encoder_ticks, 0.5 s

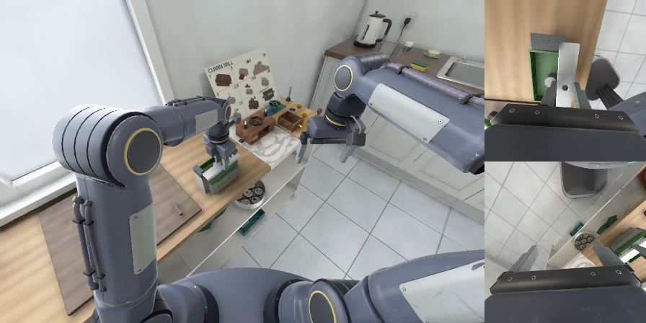R joints 0 4 16 93 -20 88 17, 385 -225 264, 0 0 -100, 0 100 0, 110. L joints -40 40 -26 84 -3 66 154, 496 60 120, 0 0 -100, -72 -69 0, 32. Torso joints 491. Base. Camera 50 -3 642, 66 -2 -75, -2 -100 0
2051,2099,2230,3111,1815,3050,2247,110,1592,2506,1751,3001,2019,2795,3798,32,491,0,0,2048

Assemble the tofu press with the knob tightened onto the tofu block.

2051,2099,2230,3110,1815,3050,2247,110,1624,2516,1749,2970,2020,2807,3767,0,491,0,0,2048
